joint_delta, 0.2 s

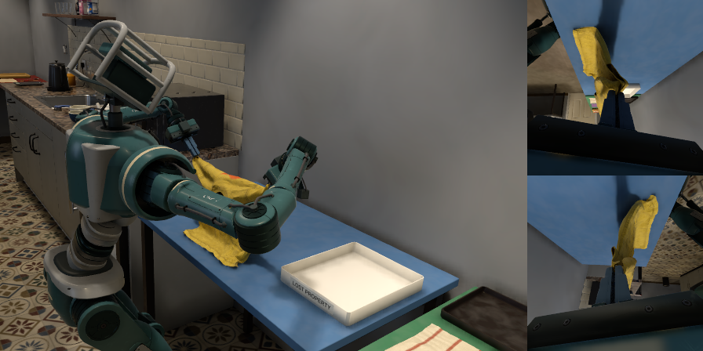R joints 74 82 -56 117 125 -72 -61, 390 -241 1067, 18 69 -70, -97 -1 -25, 3. L joints 84 79 -68 120 -57 67 124, 391 208 1059, 17 -69 -71, 97 -1 24, 2. Torso joints 354. Base. Camera -413 -1198 1507, 59 74 -31, 79 -61 5

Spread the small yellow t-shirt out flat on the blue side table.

R490447479455437500502500 L511453447450456492488499
